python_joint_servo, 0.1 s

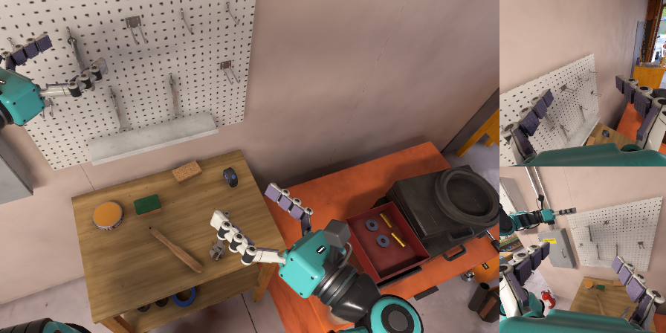R joints 31 -27 102 86 98 114, 349 -75 826, 38 92 -7, 83 -38 -42, 116. L joints 38 -34 89 84 44 97, 465 292 879, 99 -11 -7, -10 -99 6, 116. Torso joints 484. Camera 97 -146 1313, 54 15 -83, 38 -92 8
right.servo_j([0.540, -0.477, 1.787, 1.500, 1.716, 1.990])
right.gripper.move(0.116)
left.servo_j([0.663, -0.590, 1.558, 1.471, 0.771, 1.699])
left.gripper.move(0.116)
torso.move(0.484)

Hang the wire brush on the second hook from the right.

right.servo_j([0.539, -0.476, 1.788, 1.500, 1.715, 1.991])
left.servo_j([0.662, -0.589, 1.559, 1.469, 0.770, 1.700])
